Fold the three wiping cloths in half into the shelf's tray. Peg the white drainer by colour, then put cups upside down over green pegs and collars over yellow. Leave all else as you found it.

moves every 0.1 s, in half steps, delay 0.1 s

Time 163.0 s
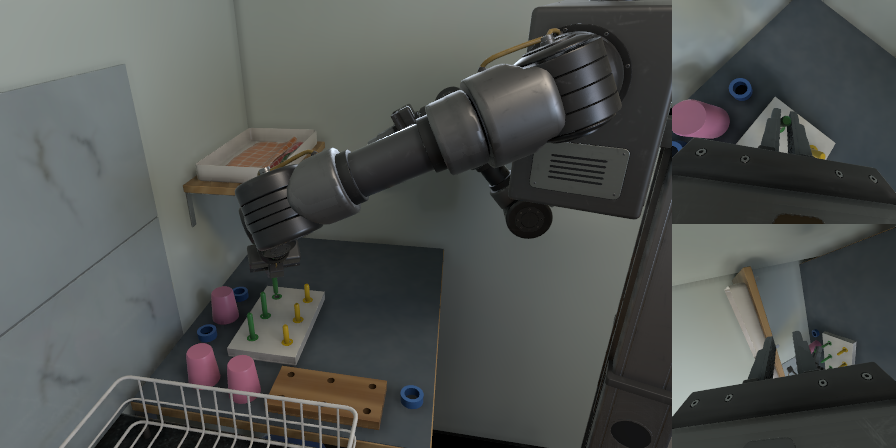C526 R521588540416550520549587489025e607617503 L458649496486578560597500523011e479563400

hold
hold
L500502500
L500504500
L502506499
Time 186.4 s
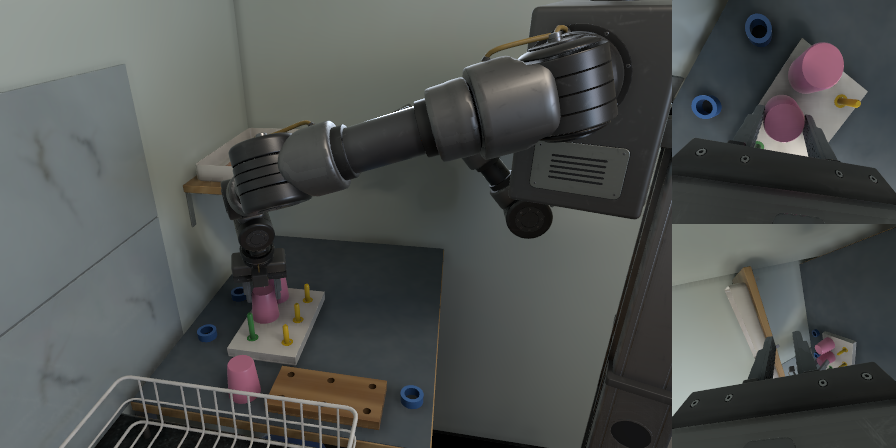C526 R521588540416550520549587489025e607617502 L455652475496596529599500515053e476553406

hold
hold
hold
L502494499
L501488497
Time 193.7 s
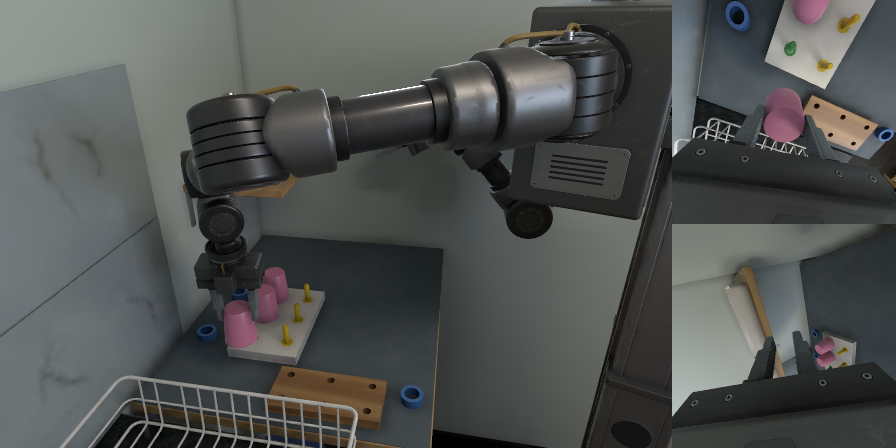C526 R521588540416550520549587489025e607617503 L451632433501600507600500495052e472534380

L499498580
L501500570
L501502561
L500514544
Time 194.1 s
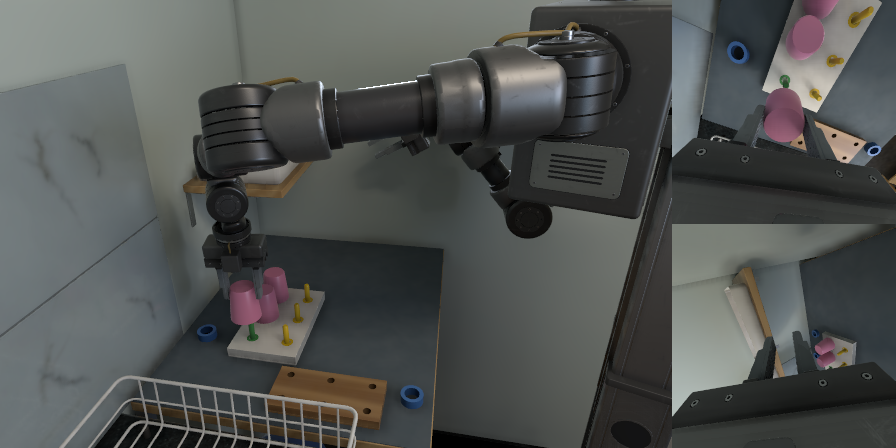C526 R521588540416550520549587489025e607617503 L451632448501600507600499495052e471535394

L500526529
L499538512
L500540504
L500542500
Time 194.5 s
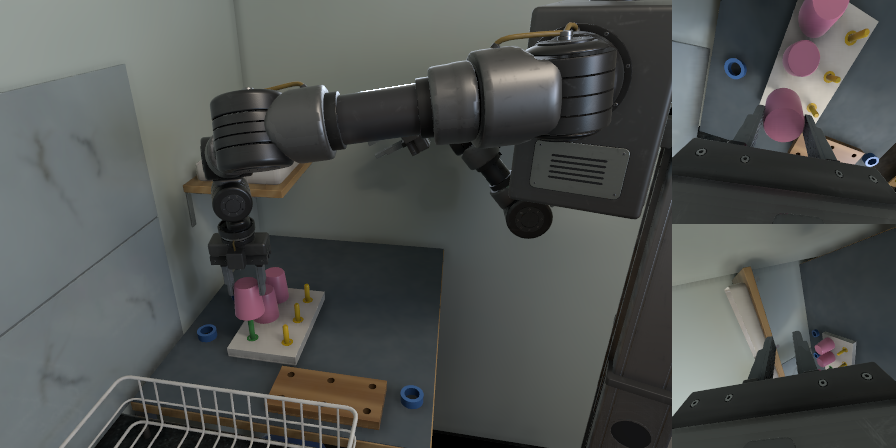C526 R521588540416550520549587489025e607617503 L451635456501600507600499495052e472538402

L500540500
L500538500
L500536500
L500534500
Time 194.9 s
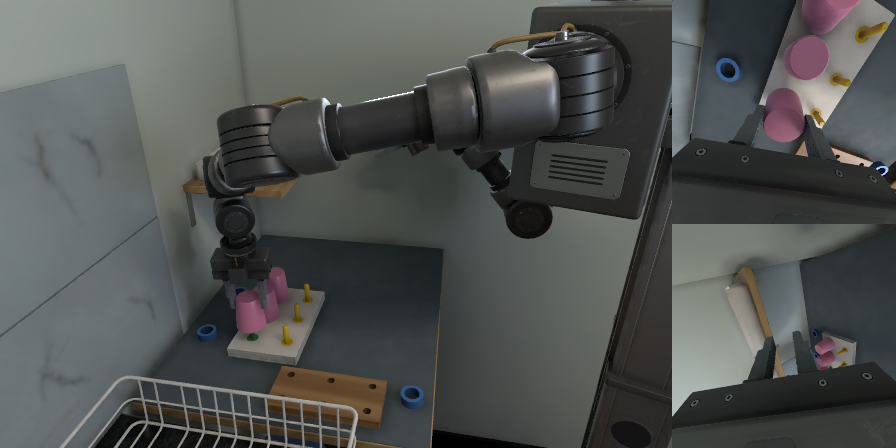C526 R521588540416550520549587489025e607617503 L451644456501600507600499495052e474544404

L502530499
L502520499
L500512500
L498504501
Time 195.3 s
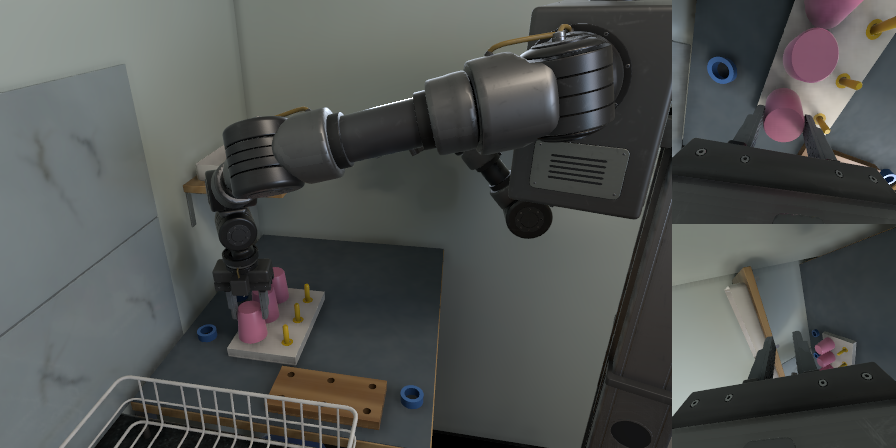C526 R521588540416550520549587489025e607617503 L451650456501600507600499495052e475548405

hold
hold
hold
L502502499
hold
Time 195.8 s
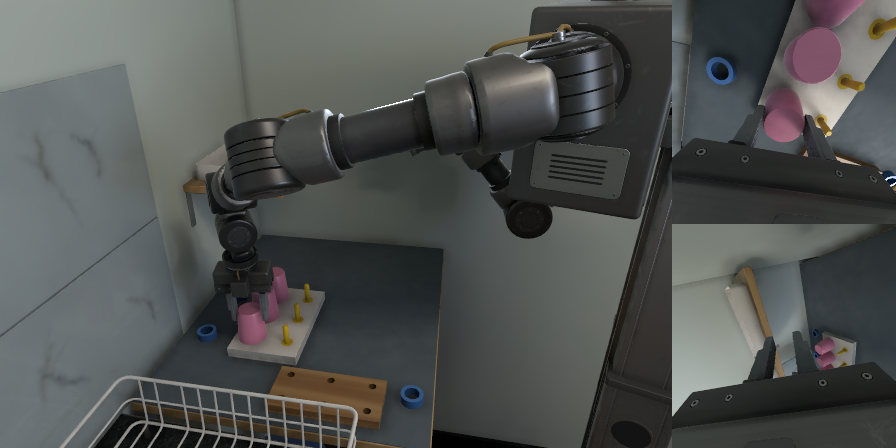C526 R521588540416550520549587489025e607617503 L450651456501600507600500495052e475548406

L500504500
L500504500
L500506500
L500504500
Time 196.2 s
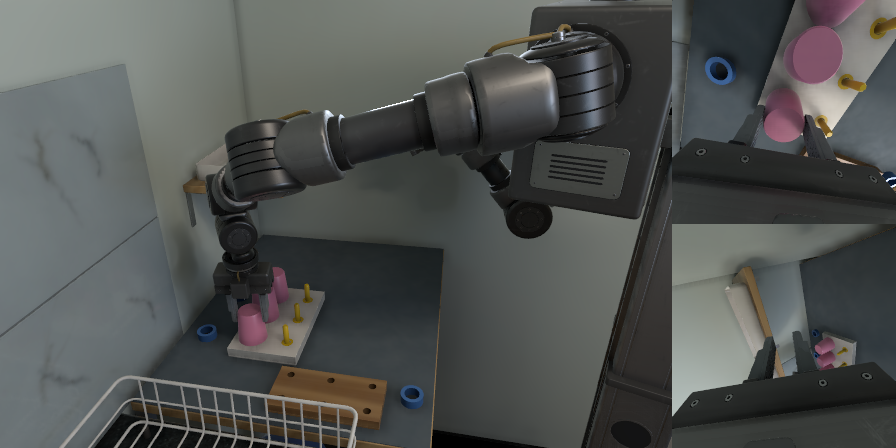C526 R521588540416550520549587489025e607617503 L451652456501600507600500495052e475549406

L500504500
L500500500
hold
hold
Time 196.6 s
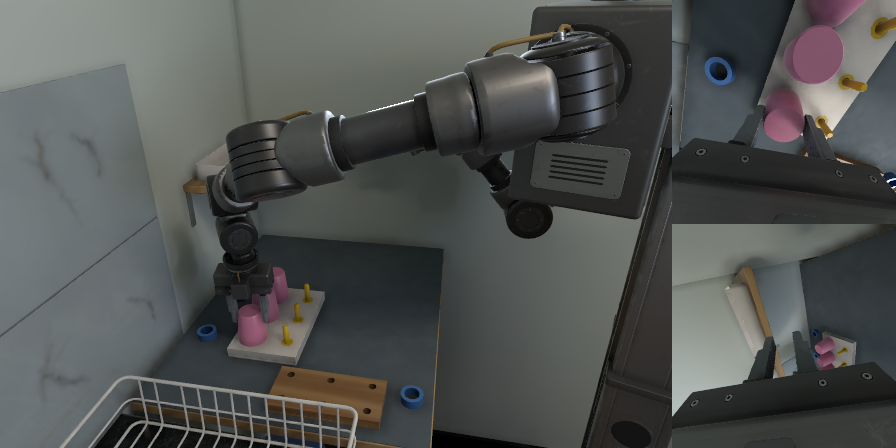C526 R521588540416550520549587489025e607617503 L451652456501600507600500495052e475549406

hold
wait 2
L502500499500500500514
hold
hold
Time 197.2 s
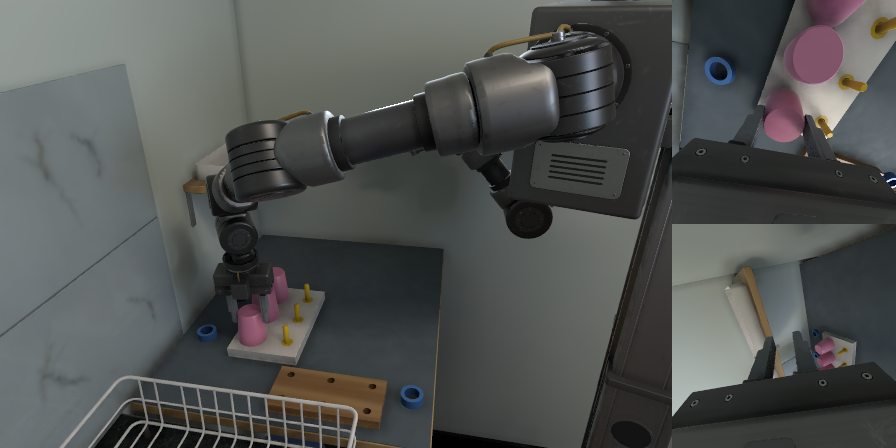C526 R521588540416550520549587489025e607617503 L451652456501600507600500495052e475549406

hold
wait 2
L500494500
L500486500
L500474500
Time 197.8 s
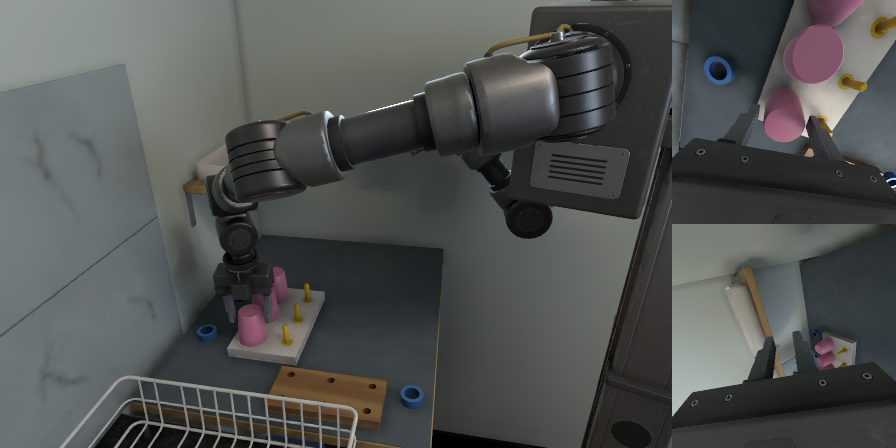C526 R521588540416550520549587489025e607617503 L451652456501600507600500495066e475549406

L502462499
L509452496
L522450490500500500497
L543456478
